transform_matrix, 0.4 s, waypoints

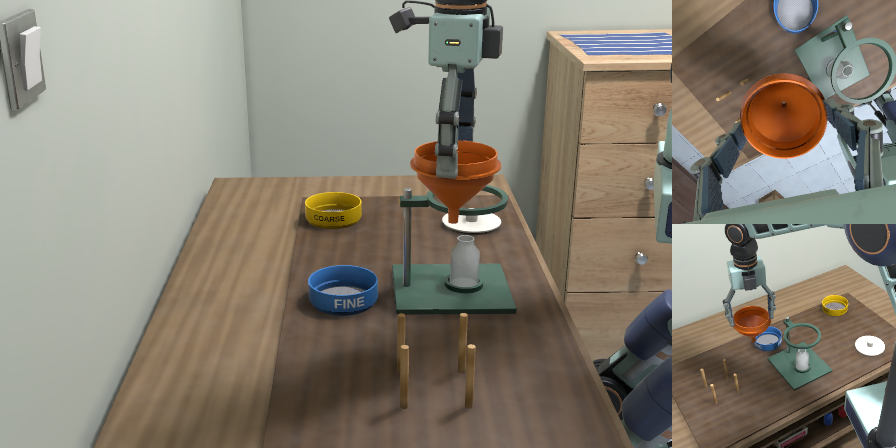R 369 363 287, 0 1 -100, 0 -100 -1, 106. Base. Camera 178 1444 637, 29 -88 -38, -95 -31 -2
matrix: 1.000 0.004 0.000 0.369 0.004 -1.000 0.008 0.363 0.000 -0.008 -1.000 0.287; gripper: 0.106
base: 0.000 0.000 0.000

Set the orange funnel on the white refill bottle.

matrix: 1.000 0.003 0.001 0.374 0.003 -1.000 -0.005 0.248 0.001 0.005 -1.000 0.283; gripper: 0.101
